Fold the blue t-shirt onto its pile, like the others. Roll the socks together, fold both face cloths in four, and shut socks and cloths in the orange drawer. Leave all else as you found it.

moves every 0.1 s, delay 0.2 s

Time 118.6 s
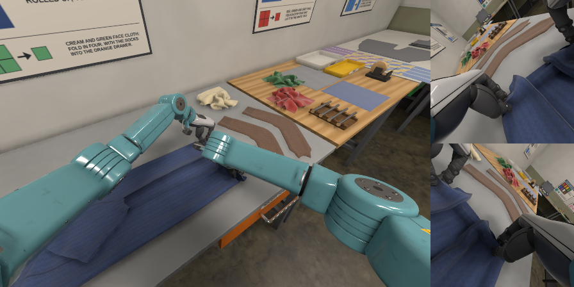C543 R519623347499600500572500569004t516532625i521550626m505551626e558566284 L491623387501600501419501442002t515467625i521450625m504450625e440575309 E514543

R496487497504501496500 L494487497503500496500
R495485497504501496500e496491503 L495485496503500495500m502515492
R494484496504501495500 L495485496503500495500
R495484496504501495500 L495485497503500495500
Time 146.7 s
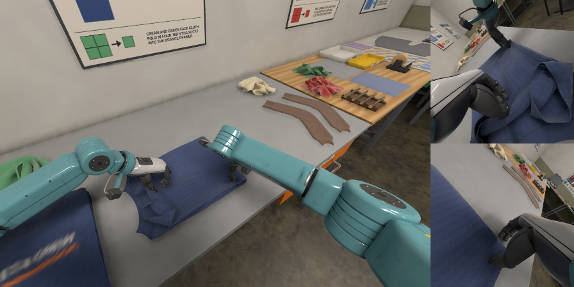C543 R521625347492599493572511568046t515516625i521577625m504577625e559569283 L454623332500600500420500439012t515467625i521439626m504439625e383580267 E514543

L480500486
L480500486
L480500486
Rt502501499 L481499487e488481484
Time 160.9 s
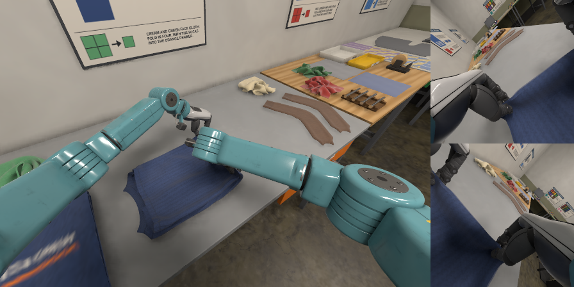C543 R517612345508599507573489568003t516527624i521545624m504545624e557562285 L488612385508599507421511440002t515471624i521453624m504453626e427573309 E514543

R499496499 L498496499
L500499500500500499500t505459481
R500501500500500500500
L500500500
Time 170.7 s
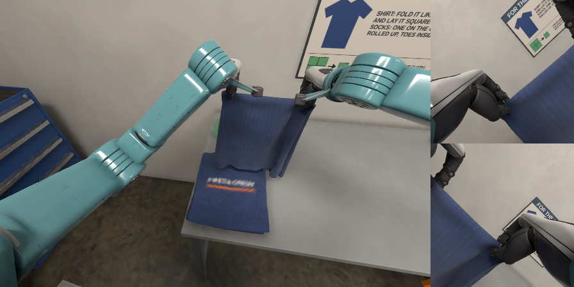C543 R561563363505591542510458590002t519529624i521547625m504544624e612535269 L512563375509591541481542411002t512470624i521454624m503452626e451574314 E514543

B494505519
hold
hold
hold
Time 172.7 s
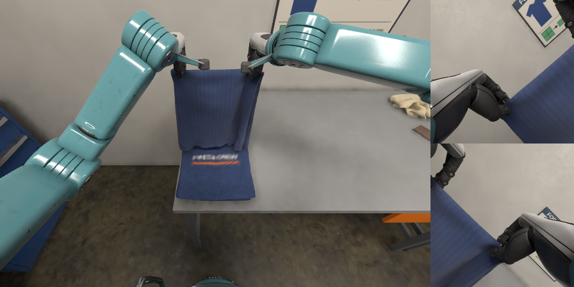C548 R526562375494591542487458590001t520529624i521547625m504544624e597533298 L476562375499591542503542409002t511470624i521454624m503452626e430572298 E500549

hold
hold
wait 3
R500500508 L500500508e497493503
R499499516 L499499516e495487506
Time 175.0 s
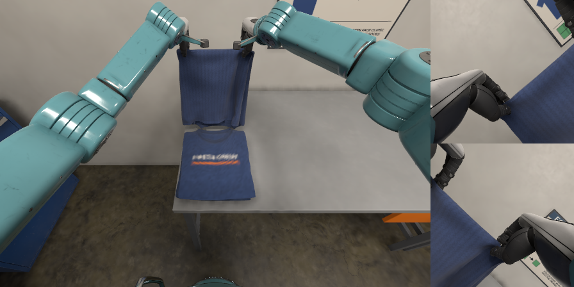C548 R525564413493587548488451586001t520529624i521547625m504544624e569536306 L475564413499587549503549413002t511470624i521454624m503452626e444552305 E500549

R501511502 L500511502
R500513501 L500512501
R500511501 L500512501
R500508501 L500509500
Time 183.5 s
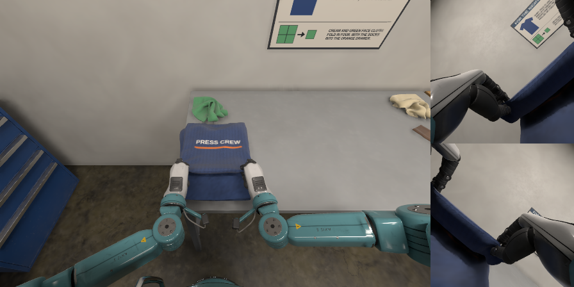C548 R525630335490565576491424564001t520530624i521548625m504544624e598588273 L475630335498565576502576435002t511470624i521454624m503451627e415607244 E500549

R500517487 L500516487
R500516487501500501500 L500517487501500500500
R500517487501500501500 L500518487502500500500
R500517488501500500500 L500517488
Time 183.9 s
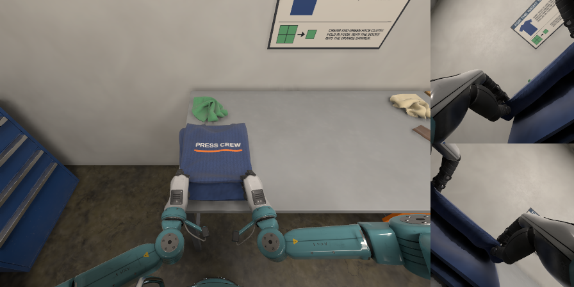C548 R525637329489563577491422562001t520530624i521548625m504544624e596592270 L475637329498563577502578437002t511470624i521454624m503451627e415608241 E500549

R500514490501500500500 L500513491
R500509493501500500500 L500509493
R500506496 L500506496500500500500
R501505498
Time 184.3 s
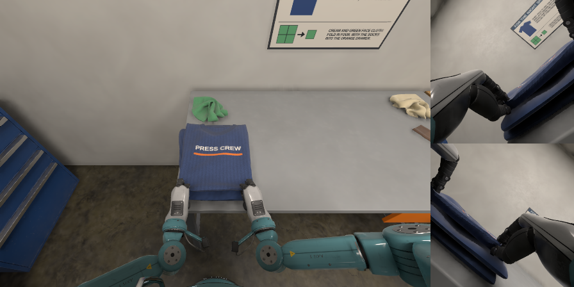C548 R525642326489561579492421560001t520531624i521549625m504545625e594595267 L475642326498561579502579439002t511469624i521454624m503450627e416609239 E500549

hold
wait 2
R500503499 L499503499499499500500
L499502497
R500502498499499500500 L499501495499499500500
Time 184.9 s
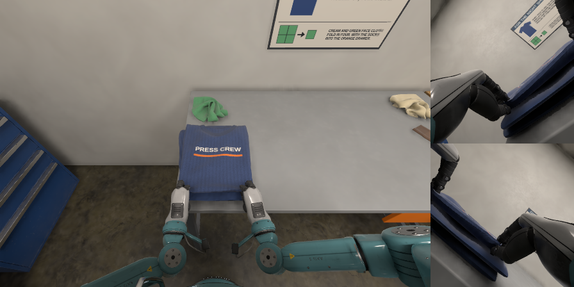C548 R525642325489561579492421560001t520531624i521549625m504545625e594595267 L475642325498561579502579439003t511469624i521454624m503450627e416609238 E500549

R500501497499498500500 L499501494499498500500
R499501496 L499501494
R499500496499498499500 L499500493
R498500496e501497503 L498500493500499500500
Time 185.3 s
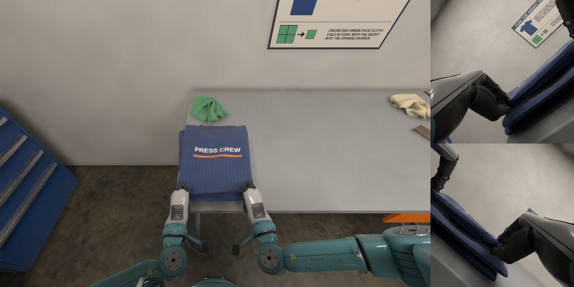C548 R525642325488561578491421560001t520531624i521549625m504545625e595595267 L475642323496561579504579439003t511469624i521454624m503450627e416609237 E500549

R499500497499499500500 L498499493500498500500
R499499497499498500500 L499499494
R499499497 L499499494499498500500
R499499498500499500500 L499499495
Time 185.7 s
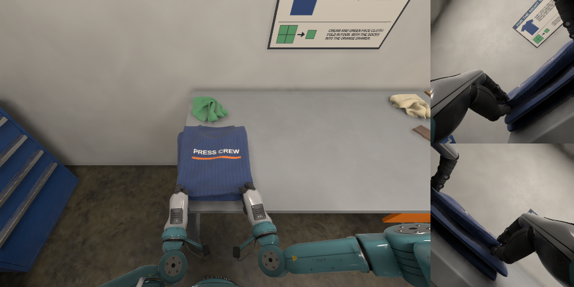C548 R524642323486562578489421561001t520530624i521548625m504545625e596594267 L474642321495561579505579439003t511469624i521454624m503450627e416609235 E500549

L499499496
R500500499
hold
hold
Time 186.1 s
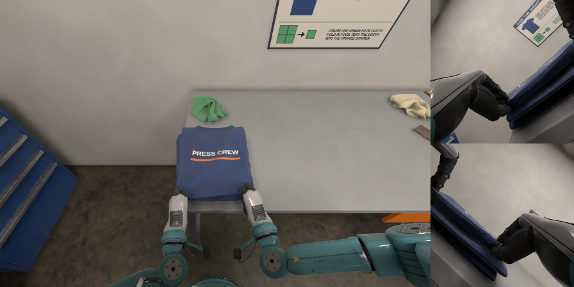C548 R524641323486562577488421561001t520530624i521548625m504545625e596594267 L474641319494562578505579439002t511469624i521454624m503450627e416609234 E500549

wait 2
R500500499
R501500498500501500500 L501501500
R502500497 L502501500500501500500e497499504
R502500496500502500500 L502500499500503500500
R502501495500503500500 L502500499500503500500
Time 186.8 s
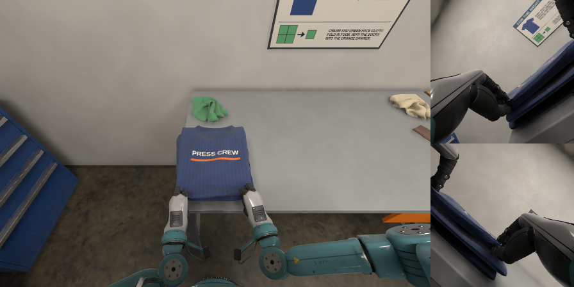C548 R524641322486562578489421561001t520530624i521548625m504545625e596594267 L474641319494562579505579439003t511469624i521454624m503450627e416609235 E500549

R502500495 L502500500500502500500
R502500496500502500500 L502500500500502500500
hold
R501501499
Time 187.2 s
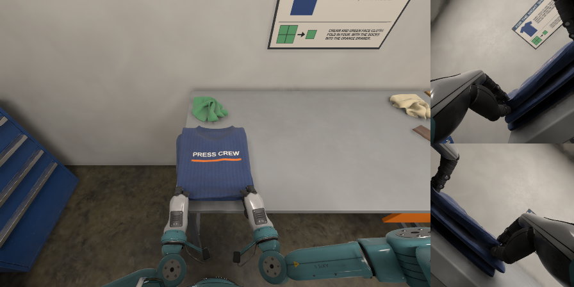C548 R525641320489561578491421561001t520530624i521548625m504545625e596595265 L475641319497562579503579438002t511469624i521454624m503450627e415609235 E500549

hold
R501500499
hold
Rt500538483i496474485 Lt508461482i496524486
Rt499529488i498484491m501497496 Lt507470488i498514492m501508493
Rt497509497i500507500m500513500 Lt505491498i500493500m501492498
R500499500t495494500i500519500m500521501 Lt504506501i500480502m501478501
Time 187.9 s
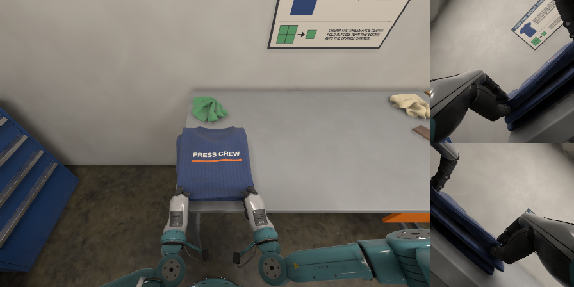C548 R525641320489561578491421561002t520530624i521548625m504545625e596595265 L475641319497562579503579438003t511469624i521453624m503450627e415609235 E500549

R500499500t495490501i500520501m500516501 Lt504509501i500478501m501482500
Rt497488501i500518499m500516500 L500499500t502512501i499480499m501486499
Rt499495500i500507499m500508500 Lt501506500i500492499m500496498
Rt500499500i500501500m500504500 Lt500504500i500499500m500500499
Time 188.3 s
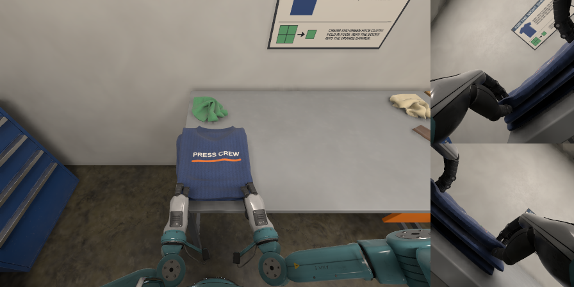C548 R525641320489562578491421561026t515525624i521568626m504565625e596595265 L476641319497562579503579438026t515473624i521433626m504431626e415609235 E500549

hold
Ri500498500 Li500502500
R500499500i500499500 L500499500
R500498500
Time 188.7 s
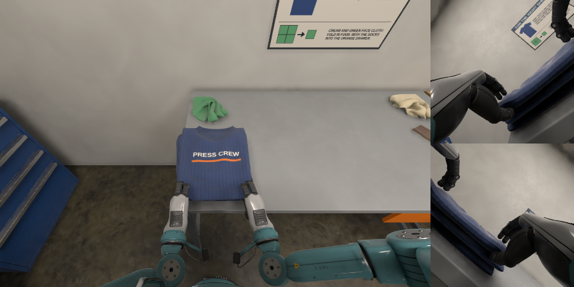C548 R525641320489562578491421561033t515523624i521571625m504571625e596595265 L475641319497562579503579438033t516477624i521429625m504429625e414608235 E500549

R500498500 L500498500
Lt500499500
R500499499 L500499500
R500499499 L500499499
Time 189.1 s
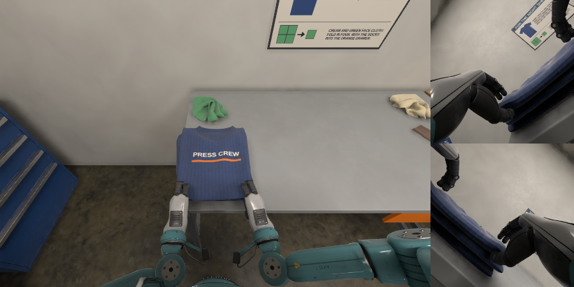C548 R525640320489562578491421561033t515523624i521571625m504571625e596595265 L475640319497562579503579438034t515478624i521430625m504430625e414608235 E500549

R500499499 Lt500499500
R500499499 L500499499
R500499498 L500499498
R500499496 L500499496
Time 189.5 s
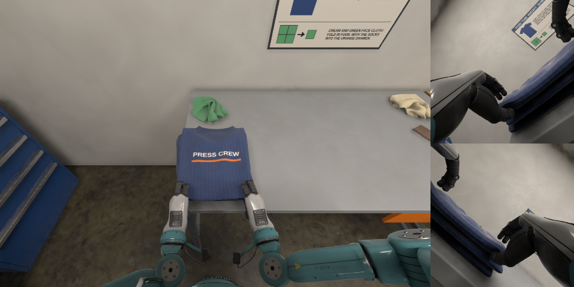C548 R525640319489562578491421561033t515523624i521571625m504571625e597595265 L476640319497562579503579438033t515477624i521430625m504430625e414608235 E500549

R500499494 L500499493
R500500491 L500500491
R500500489 L500500490
R500500488499500500500 L500500488499500500500
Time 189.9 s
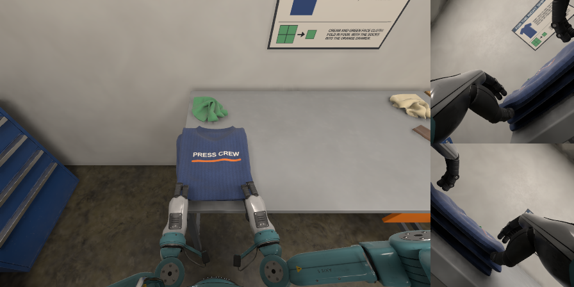C548 R525640317489562578491421561033t515523624i521571625m504571625e597595264 L475640316497562579503579438032t515477624i521430625m504430625e414608233 E500549

R500500487498500500500 L500500486
R500500485498500500500e501501497 L500500485498500500500
R500500484 L500499485498500500500
R500500486499500500500 L500500486
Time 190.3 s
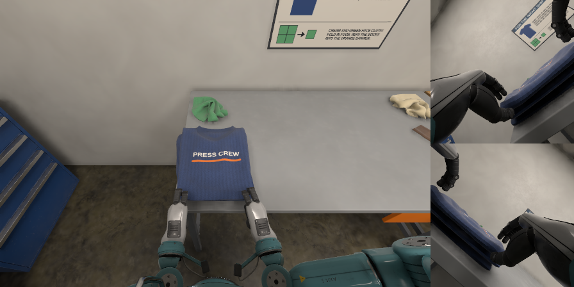C548 R525640311489563577491423563033t515523624i521571625m504571625e598596262 L476639310498563578503578437032t515477624i521430625m504430625e412608230 E500549

R500500490 L500500490499500500500
R500500495 L500500495
hold
L500500500
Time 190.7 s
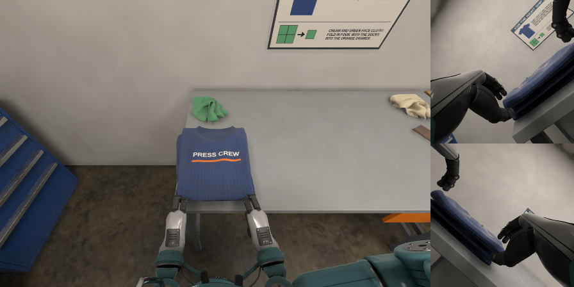C548 R525640307489564576491423563033t515523624i521571625m504571625e598596260 L475639306498564576503576436032t515477624i521430625m504430625e411607227 E500549

hold
R500498500499500500500t500497500i500503500m500503500 L500498500t500503500i500496500m500497500
R500489500497500499500t500494500i500507500m500507500 L500489500498500500500t500507500i500493500m500493500
R500478502495500499500t500494500i500506500m500506500 L500478502495500500500
R500467504492500499500e512486509 L500467504491500500500
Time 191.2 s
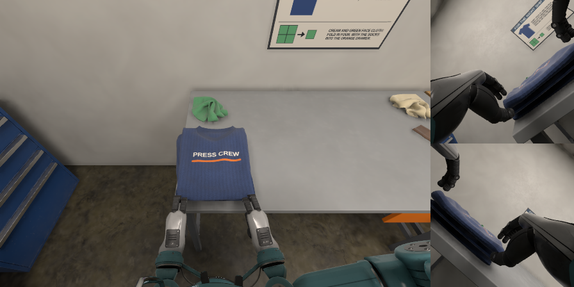C548 R525638306490566575491424565039t515520624i521574625m504574625e599596261 L475638306498565576503576435038t515480624i521426625m504427625e411607227 E500549

R500461506489500499500e512483512 L500462505490500500500e495498504
R501461510489500498500e511483514 L500473504493500500500
R502466512490500498500e508484514 L500489502
R501479508494500499500
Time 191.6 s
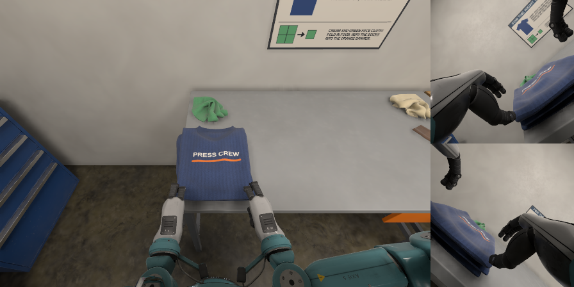C548 R525623309491576565490435575046t515517624i521577625m504577625e604589265 L475625307498574567503567426046t515484624i521423625m504423625e409606228 E500549

R500492503
hold
R500500500500500500500
hold
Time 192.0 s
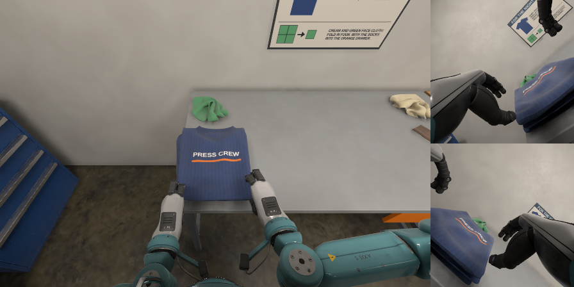C548 R526618311492579561489439578046t515517624i521577625m504577625e606587268 L475624307497574567503567426046t515484624i521423625m504423625e409606228 E500549

hold
B501500500
B509503499
B523507499
B537512499
R499502504 B547515499
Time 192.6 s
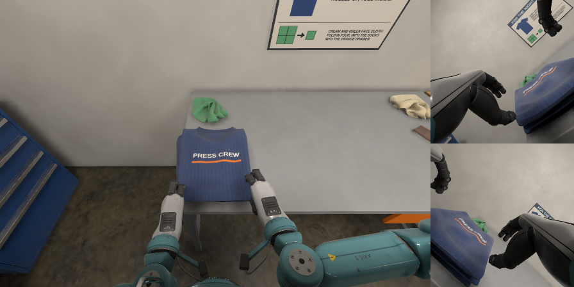C548 R526618311492579561489439578046t515517624i521577625m504577625e605587269 L475624308497574567503567426046t515484624i521423625m504423625e409607229 E500549

B550516499
B545515499
B535512499
B520507499
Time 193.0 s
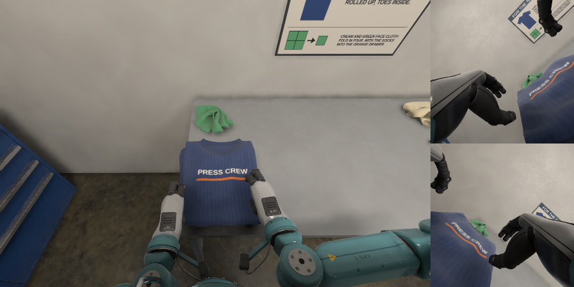C549 R526618310492579560489439579046t515517624i521577625m504577625e607587264 L476624307497574567503567426046t515484624i521423625m504423625e410606225 E500549

R501499498
hold
hold
hold
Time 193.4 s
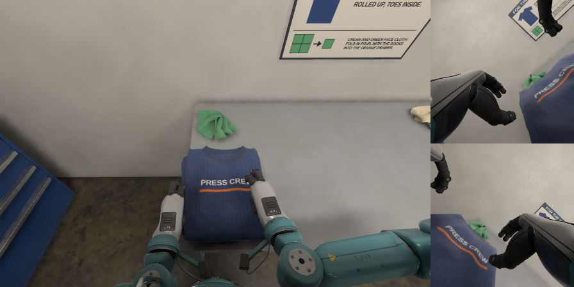C549 R526618311492579560489439579046t515517624i521577625m504577625e606587267 L476624307498574567503567426046t515484624i521423625m504423625e409606228 E500549

hold
hold
hold
R500501500e501504495 L500501500
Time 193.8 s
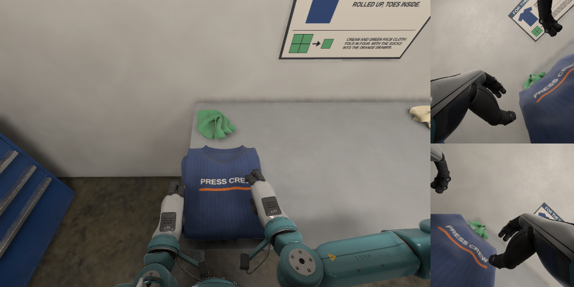C548 R526618311492579560489439578046t515517624i521577625m504577625e606586267 L475624307497574567503567426046t515484624i521423625m504423625e409606228 E500549

R500506500e502516483 L500506500e506507488
R500513500e502528474 L500513500e510515479
R500520500e501536471 L500520499e511520478
R500525500500500500500e499537471 L500525500500500500500e510522481
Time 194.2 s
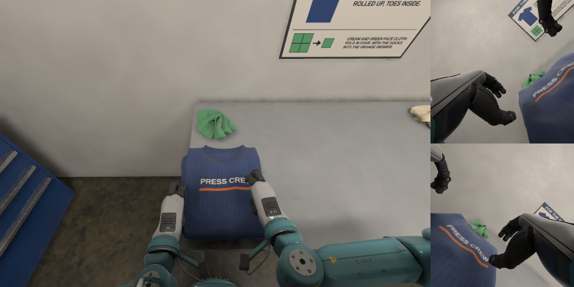C548 R526618310492580560489439579046t515517624i521577625m504577625e606588264 L476625307497574567503567426046t515484624i521423625m504423625e410606225 E500549

R500526500e498535474 L500528501499500500500e507521489
R500523500e498531480 L500526500e503520497
R500521500e498529484 L500525500498500500500e500520500
R500522500e497529484 L500527500e500520501
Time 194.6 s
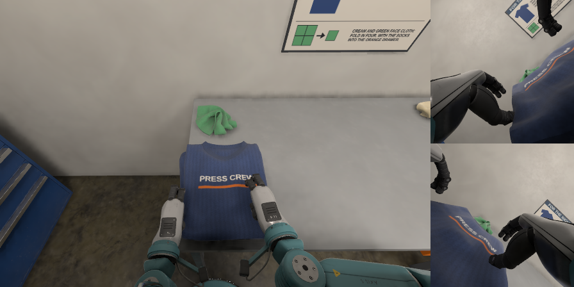C548 R526620308492580560489440579046t515517624i521577625m504577625e606596248 L475627304497575566503566425046t515484624i521423625m504423625e414607215 E500549

R500522500e497528484 L500529500498500500500e500521501
R500521501e496528485 L501531500497500500500t505509501e501521502
R500521501e496527485 L503533501t508515503e501521502
R501525502t502494501e495527484 L504532501498500499500t511515503e502521502
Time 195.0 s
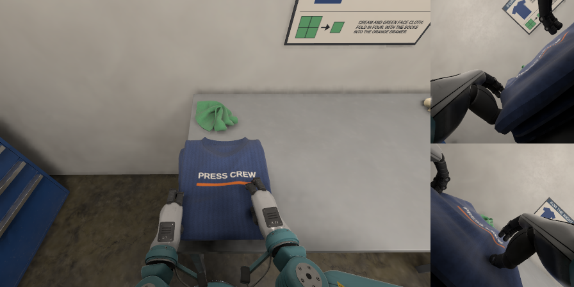C548 R526619305492579560489439578041t513522623i521577625m504577625e604599239 L475628301497577564503564423037t507474622i521422625m504423625e414606213 E500549

R501530504t503488502e494527482 L504539501496500499500t513519504e502522502
R501502504499500500500t504481504e500504501 L500502504499500500500t515525504i501509500m500501500e500504500
Rt504472506e501494506 L502498505t517529504i501515501e501495500
Rt504470505 L508497502t517524501i502515500
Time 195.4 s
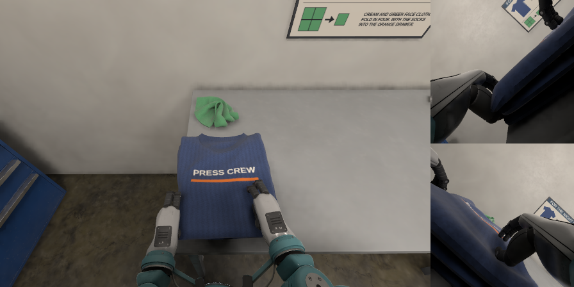C548 R526614301491580559489440579029t514534620i521577625m504577625e604600232 L473625299496576564502565424041t509474623i520414625m504423625e413605212 E500549

R500503500500500500500t504471503e500495500 Lt519518501i501510500e505498500
Rt504468502 Lt520518500
Rt504468501 Lt521516500i501508499
Rt504469500 Lt522514499i501505499
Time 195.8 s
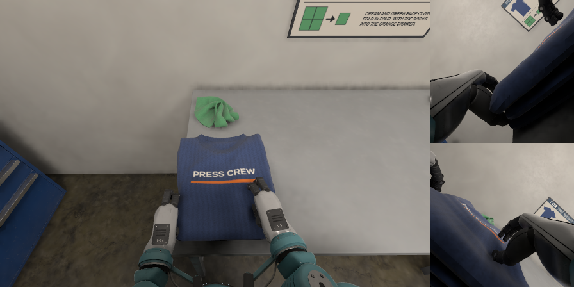C548 R526614303491579561489439578038t515524624i521577625m504577625e604600232 L473624300495575566502566425046t509485624i521426626m504423625e413605211 E500549

Rt504468499 Lt523513499
Rt504467499 Lt524513499i500503499
Rt504467498 Lt515508500i500504499
Rt504467498 Lt507498500m500501500
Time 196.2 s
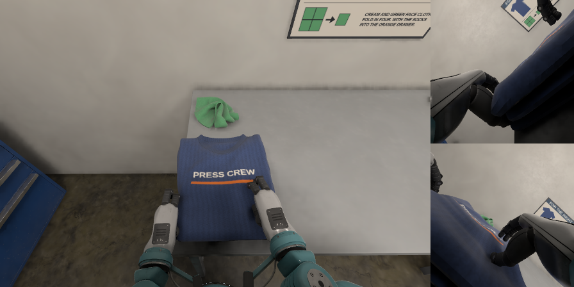C548 R526614303491579561489438578041t515521624i521577625m504577625e604600233 L473624301495575566502566425045t511485624i522427625m504424625e413605212 E500549

Rt504466498 Lt505492500i500506499m500503500
hold
R500512497t505467497 L507504499t506496501
Lt506498501i501507500m500501500
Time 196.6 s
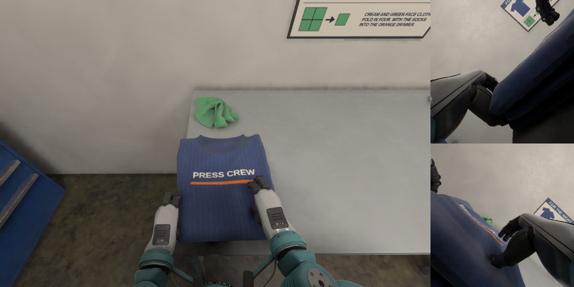C548 R526613303491578561489438578043t515520625i521577625m504577625e604600233 L473625300496576565503565424039t509480623i520426625m504426625e413605211 E500549

Rt505469497 Lt506500501i501506500
Rt505471497
Rt505474498
Rt505475498
Rt506477499 Lt506501500
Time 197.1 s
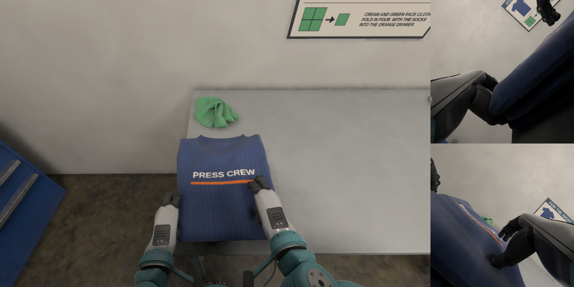C548 R526614303491578561489438578043t516520624i521577625m504577625e604600233 L473625300496576565503566425039t509480624i520426626m504427625e413606211 E500549

Rt506479499
Rt506481499
Rt506482500
hold
hold
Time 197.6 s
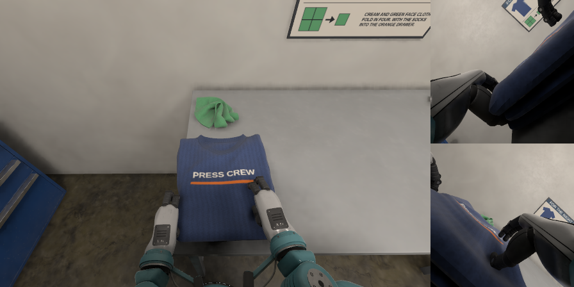C548 R526614303491579561489439578041t517521621i521577625m504577625e604600233 L473625300496575565503566425039t509481623i520427626m504427625e413606211 E500549

hold
hold
Rt505481501
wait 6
Rt504481501
hold
hold
hold
hold
Rt504481501
Rt503481501
hold
R499504498e495501488 L506500499e508498492
R499497498e489497475 L506493499e515492483
R499488498500500500500e486491468 L506484499500500499500e519484479
R501500499500500500500t503487500e500496499 L501500499500500500500t505500501i501502500e500497500
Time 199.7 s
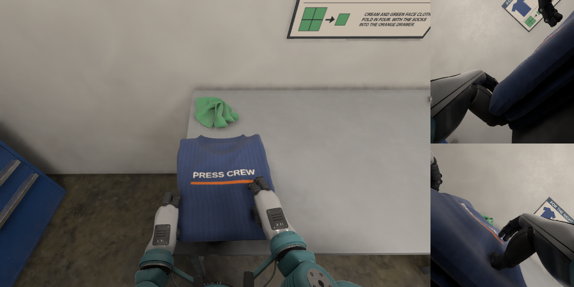C548 R526615303491579560489439579044t516519621i521577625m504577625e602600228 L473625300496576565503565424039t509481623i520428626m504427625e415605208 E500549

Rt501494500e506505513 L498509500e492508509
Rt499498500 Lt503502501i500501500
Rt498497501 Lt503501501m500501501
Rt498499501
